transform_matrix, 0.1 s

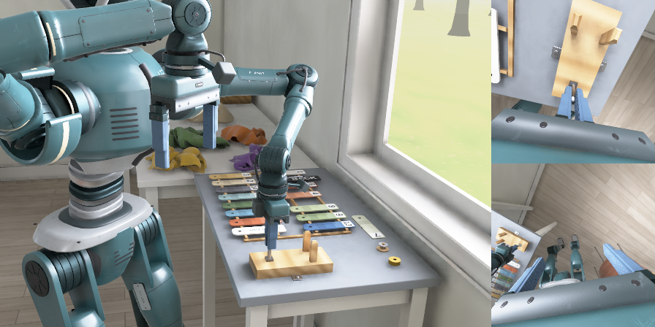R 377 -179 412, 0 0 -100, 0 -100 0, 110. L 332 197 73, 0 0 -100, 74 -68 0, 8. Base. Camera 869 -810 668, -49 81 -33, 85 53 3
right matrix: 1.000 0.000 0.001 0.377 0.000 -1.000 0.001 -0.179 0.001 -0.001 -1.000 0.412; gripper: 0.110
left matrix: 0.676 0.737 0.004 0.332 0.737 -0.676 -0.001 0.197 0.002 0.003 -1.000 0.073; gripper: 0.008
base: 0.000 0.000 0.000

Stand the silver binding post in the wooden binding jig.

left matrix: 0.676 0.737 0.005 0.333 0.737 -0.676 -0.002 0.197 0.002 0.005 -1.000 0.068; gripper: 0.005
